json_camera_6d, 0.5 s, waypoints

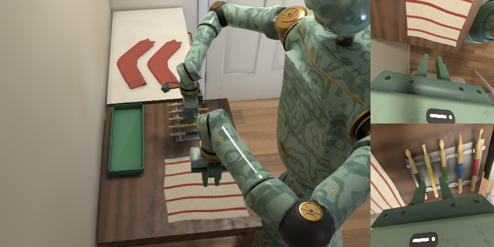R 17 -25 1345, 2 70 71, -10 -71 70, 34. L 69 154 972, 1 69 72, 100 -6 5, 20. Base. Camera 1006, -1 -70 -71
{"right": {"position": [0.017, -0.025, 1.345], "rotation": [-0.994, 0.088, -0.059, -0.104, -0.708, 0.698], "gripper": 0.034}, "left": {"position": [0.069, 0.154, 0.972], "rotation": [-0.074, -0.721, 0.688, 0.997, -0.059, 0.046], "gripper": 0.020}, "base": [0.000, 0.000, 0.000]}

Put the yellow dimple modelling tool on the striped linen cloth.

{"right": {"position": [0.022, 0.004, 1.374], "rotation": [-0.996, 0.081, -0.049, -0.091, -0.707, 0.702], "gripper": 0.034}, "left": {"position": [0.069, 0.154, 0.972], "rotation": [-0.074, -0.721, 0.688, 0.997, -0.059, 0.046], "gripper": 0.020}, "base": [0.000, 0.000, 0.000]}
